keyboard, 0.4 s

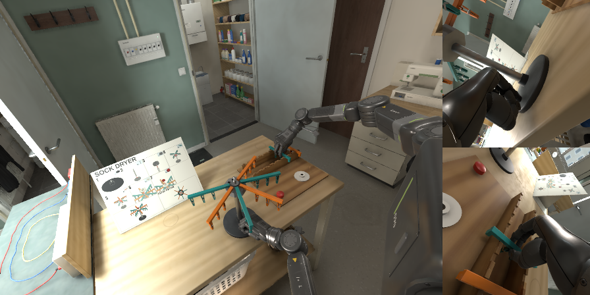R 226 684 884, -19 97 16, -85 -9 -52, 7, tips 15 37 124, 24 58 125, 6 59 124, -10 40 62, -21 39 56. L -16 738 479, -65 74 18, 37 52 -77, 0, tips 21 -44 80, 17 -51 125, 6 -43 75, -10 -40 66, -22 -38 60. Base. Camera 758, -8 56 82, 99 15 0

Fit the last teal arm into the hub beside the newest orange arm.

R> a2 r64 s2 x7 thumb 0 -1 1 ring 0 0 -3 little 0 0 -2
